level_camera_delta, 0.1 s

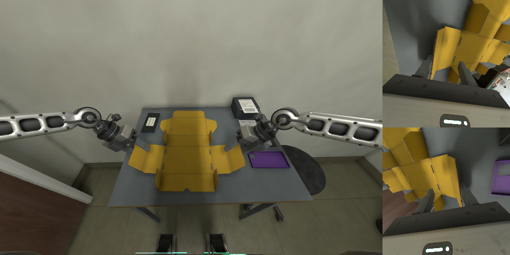R 171 441 271, -51 86 0, 86 51 -1, 60. L -204 440 273, 51 86 -1, 86 -51 0, 60. Base. Head 0 48. Camera 1312, 0 74 67, 100 0 0

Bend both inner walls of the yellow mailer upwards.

R478480500500500504499 L522480500500500496499 B500500500
